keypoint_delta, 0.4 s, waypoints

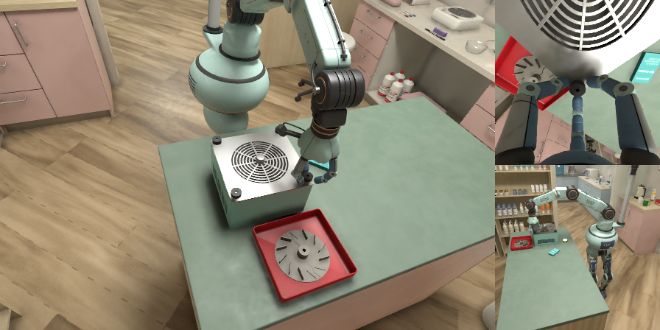R 192 554 481, 0 100 0, 79 0 61, 33, tips 0 -24 146, 21 13 146, -21 12 146. Base. Camera 1560, 5 74 67, 100 -7 0

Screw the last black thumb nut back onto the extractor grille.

R500500500538500488460500512t500504500i496498500m504498500 B500500500
